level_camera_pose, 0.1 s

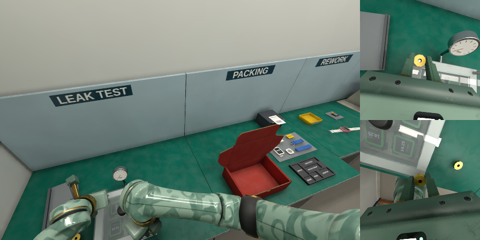R -93 576 161, -1 100 1, 66 -1 75, 26. L -307 577 269, -20 75 64, 95 -1 31, 26. Base. Camera 678, 0 63 78, 100 0 0
R477644290499600501566499575026 L423644317480575564595499531026 B500500500

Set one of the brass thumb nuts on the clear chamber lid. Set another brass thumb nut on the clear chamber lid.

R477644290499600501566499575015 L423644317480575564595499531015
